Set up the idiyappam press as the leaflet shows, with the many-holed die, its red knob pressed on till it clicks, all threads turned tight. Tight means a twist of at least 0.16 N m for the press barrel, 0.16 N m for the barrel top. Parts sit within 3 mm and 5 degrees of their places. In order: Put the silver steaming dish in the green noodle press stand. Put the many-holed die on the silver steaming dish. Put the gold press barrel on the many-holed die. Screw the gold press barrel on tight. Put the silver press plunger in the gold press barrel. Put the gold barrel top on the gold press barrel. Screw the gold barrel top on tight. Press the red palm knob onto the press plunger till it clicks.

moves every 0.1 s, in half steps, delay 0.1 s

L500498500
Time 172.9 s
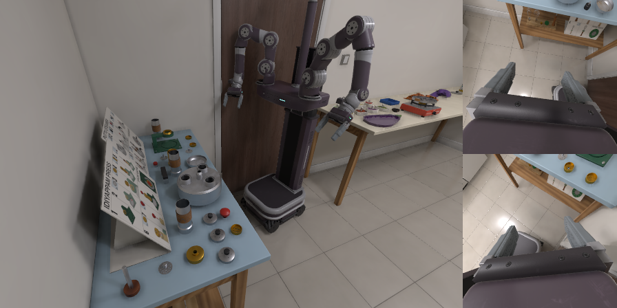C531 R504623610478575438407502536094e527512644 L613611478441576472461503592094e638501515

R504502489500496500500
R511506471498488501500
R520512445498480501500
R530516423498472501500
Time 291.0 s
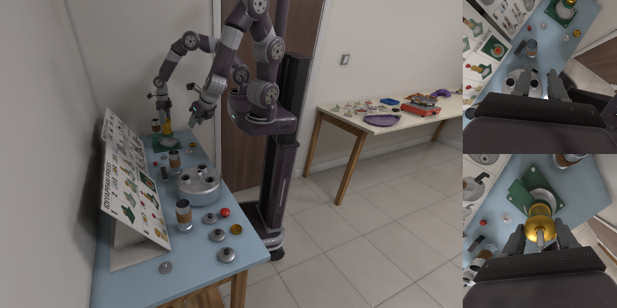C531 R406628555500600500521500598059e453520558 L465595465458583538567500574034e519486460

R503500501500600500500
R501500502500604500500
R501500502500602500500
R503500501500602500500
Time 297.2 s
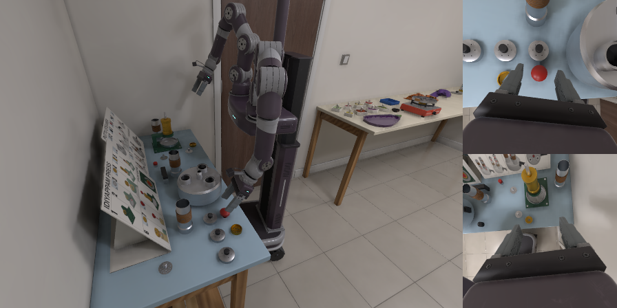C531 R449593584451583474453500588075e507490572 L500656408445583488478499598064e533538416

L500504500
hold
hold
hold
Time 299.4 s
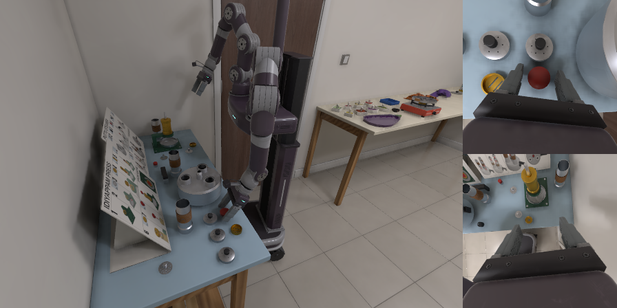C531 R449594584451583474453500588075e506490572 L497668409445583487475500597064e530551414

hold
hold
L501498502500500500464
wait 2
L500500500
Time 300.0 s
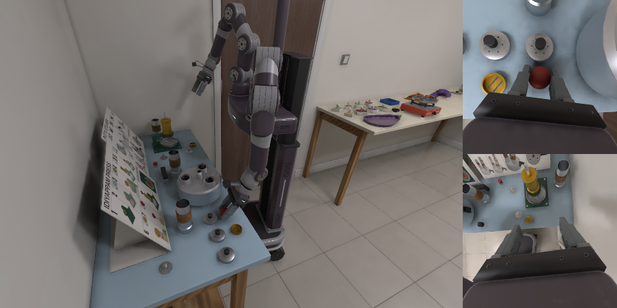C531 R449594584451583474453500588075e506490572 L497668409445583487475500597040e530551414

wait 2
L501478502
L501452502500502500500
L502422505500512500500
L501402508500522500500
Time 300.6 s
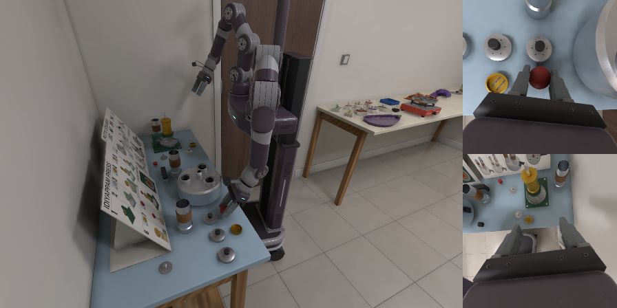C531 R449594584451583474453500588075e506490572 L497664409446583487476500597040e530546415

L498394514500526500500
L490396526501530502500
L473410547503532501500
L457430567503532501500
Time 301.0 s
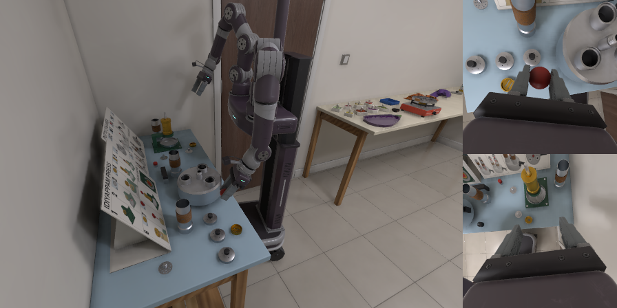C531 R449594584451583474453500588075e506490572 L497642412444583495493501600040e531525420

L444452582501530502500
L437468591501528502500
L435480595503526501500
L435486595503526503500
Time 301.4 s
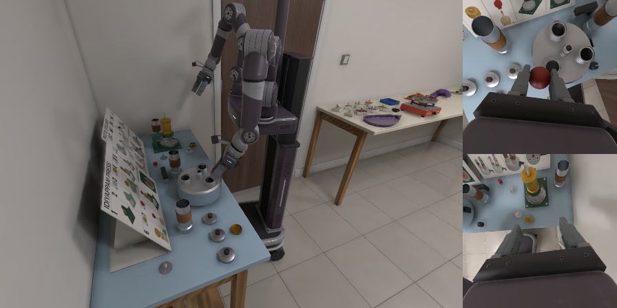C531 R449594584451583474453500588075e506490572 L486631428445583507515501599040e522513431

L434486593502526504500
L436486594502526504500
L437486596503526501500
L436486594503526501500
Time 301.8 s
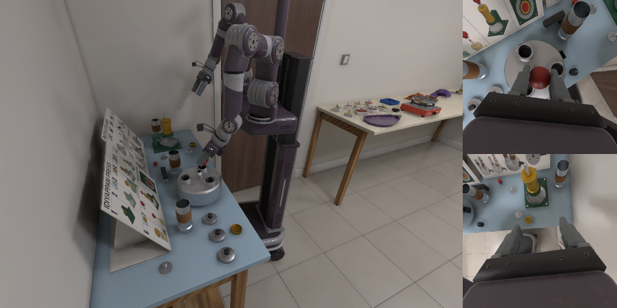C531 R449594584451583474453500588075e506490572 L472628447447583518532500595040e510511444

L436488594501526502500e456494554
L436488594502526504500e458496554
L436486594503526503500e462498552
L438486593503524501500e463498549
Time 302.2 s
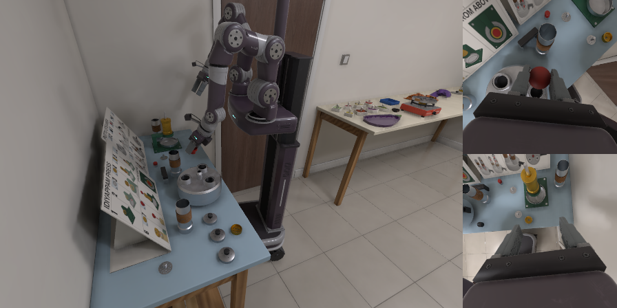C531 R449594585451583474453500588075e506490573 L458626467452583527549501587040e501510456

L438486593503524501500
L438486593503526501500
L438486593503526501500
L438486593503526501500
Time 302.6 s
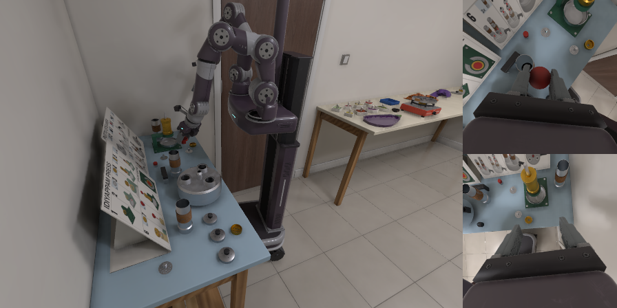C531 R449594585451583474453500588075e506489573 L447624484457583535562500578040e492510467

L440484592501526502500
L442480591501524502500
L445476592501524502500
L447474593503526501500
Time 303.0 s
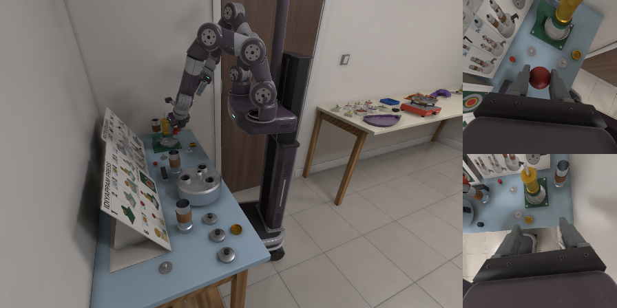C531 R449594585451583474453500588075e506489573 L431621507465583543577500564040e483511476

L449470593503526501500
L451468592500524500500
L451466592501524502500
L452464589501524502500
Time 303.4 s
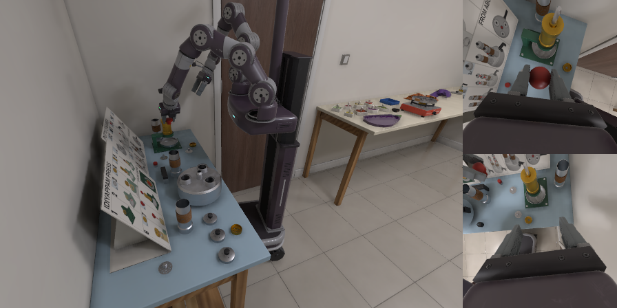C531 R449594585451583474453500588075e506489573 L420615527474583549588500548040e477512486

L459466580501522502500
L466472566501518502500
L478480545503512501500
L489486525503506501500
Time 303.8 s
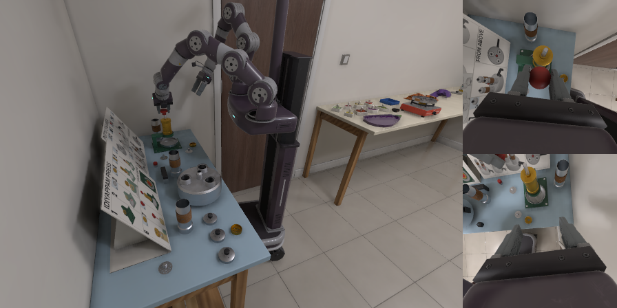C531 R449594585451583474453500588075e506489573 L410609544482583552594500533040e472518493

L496492511
L498496505500502500500
hold
hold
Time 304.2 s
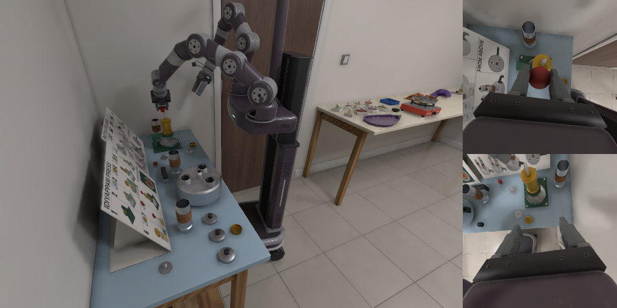C531 R449594585451583474453500588075e506489573 L408608548483583554595500530040e471520494

hold
hold
L504496498
hold
hold
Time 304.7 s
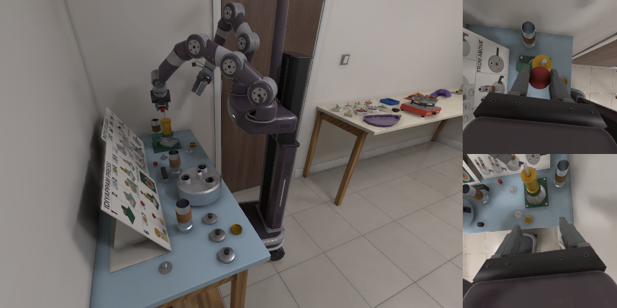C531 R449594585451583474453501588075e506489573 L408608548483583554595500530040e471520495

hold
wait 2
L505496496
hold
L503498497
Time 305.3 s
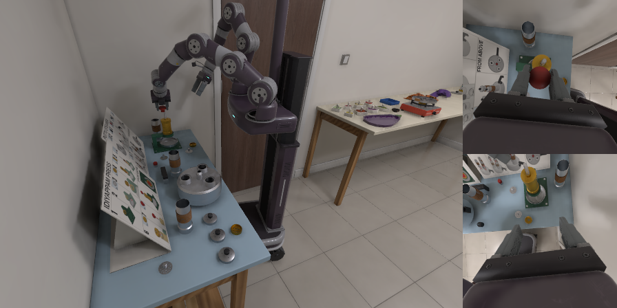C531 R449594585451583474453501588075e506489573 L409608548483583554595500530040e471520494

hold
hold
L501500517
L500504535
L499508547
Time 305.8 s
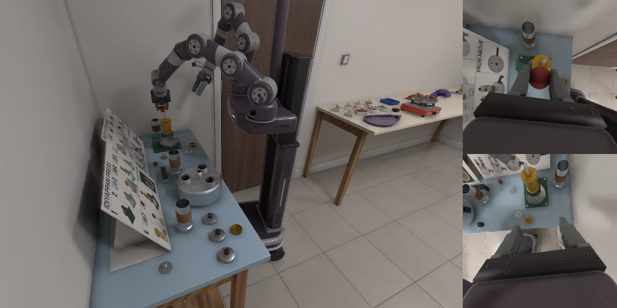C531 R449594585451583474453501588075e506489573 L408608548483583554595500530040e471521495

L500510548
L499510531
L499508513
L503504501
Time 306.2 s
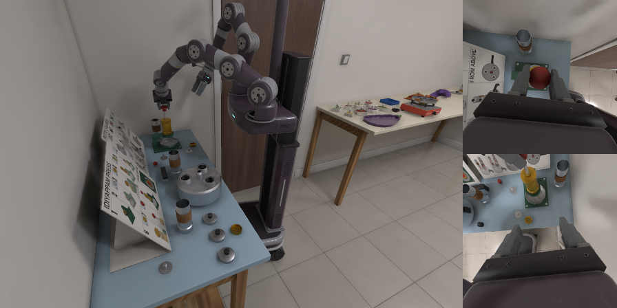C531 R449594585451583474453501588075e506489573 L408611558484583553595499530040e470526500

L504500498
hold
hold
L502500499
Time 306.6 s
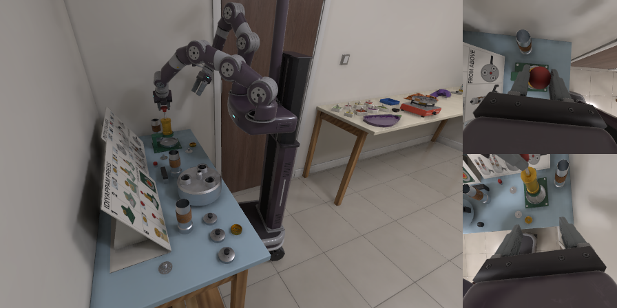C531 R449594585451583474453501588075e506489573 L408612559483583554595500530040e470527501

L502502499
L502504499
L502508499
L502508499
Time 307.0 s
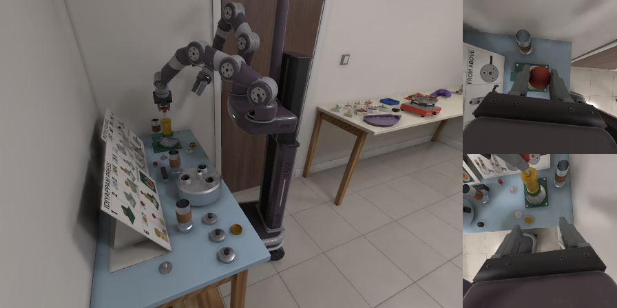C531 R449594585451583474453501588075e506489573 L408612559483583554595500530040e470527501

L502508499
L504508498
L504510498
L501508497
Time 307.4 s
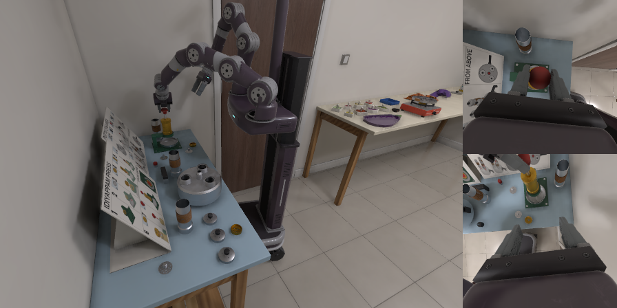C531 R449594585451583474453501588075e506489573 L408615559483583554595500530040e469529501

L501508497
L504508498
L504510498
L504514498500500500500
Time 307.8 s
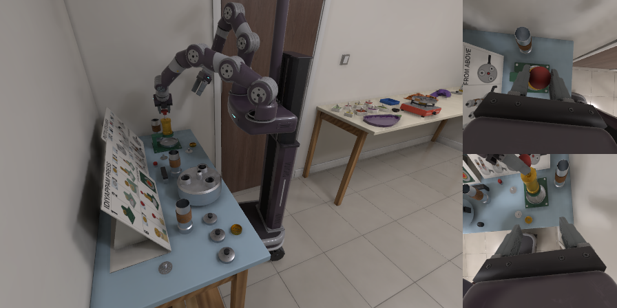C531 R449594585451583474453500588075e506489573 L408616559483583554595500530040e469530501

L504518498
L504524498
L504528498
L502530499
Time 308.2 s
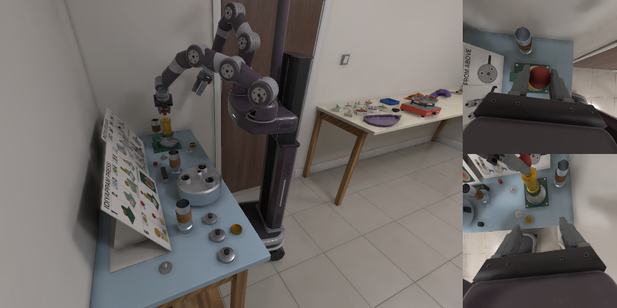C531 R449594585451583474453500588075e506489573 L408617559482582554595500530040e469530501

L497500499500500500500
L500500500
hold
L502500499500500500500
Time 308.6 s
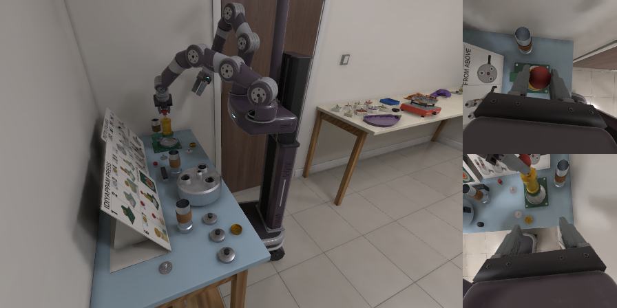C531 R449594585451583474453501588075e506489573 L407617559483582554595500530040e469530501

hold
hold
L504498498
L504484500
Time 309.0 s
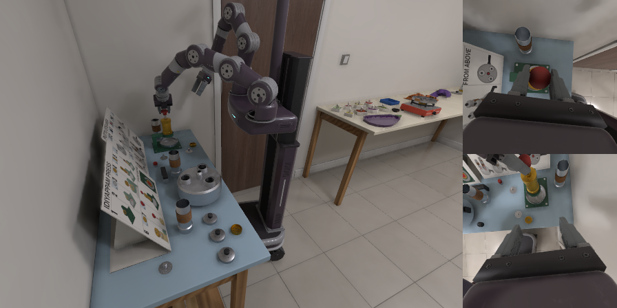C531 R449594585451583474453501588075e506489573 L407617559483582554595500530040e469530501

L504466500
L504454498
L504454498500500500500
L502466499
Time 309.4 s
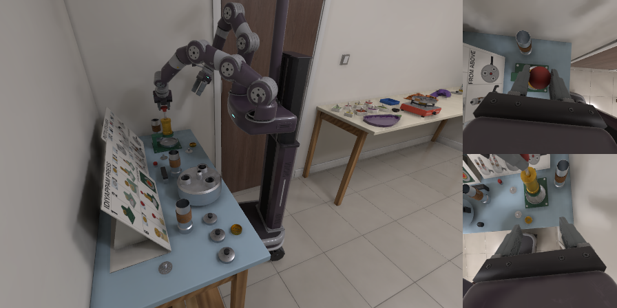C531 R449594585451583474453501588075e506489573 L408610559483582554595500530040e470526501

L502480499
L502488499
hold
L503494497
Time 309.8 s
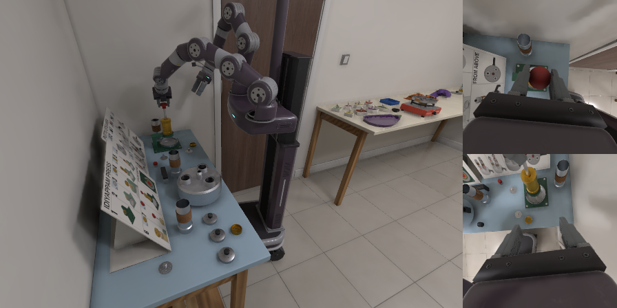C531 R449594585451583474453501588075e506489573 L408607559483583554595500530040e471524500

hold
hold
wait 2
L502492499
L504488498
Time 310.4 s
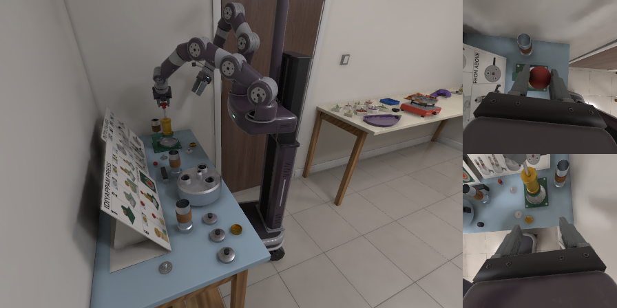C531 R449594585451583474453501588075e506489573 L408606559483583554595500530040e471524500

L504486498
L504486498
L504486498
L504498498
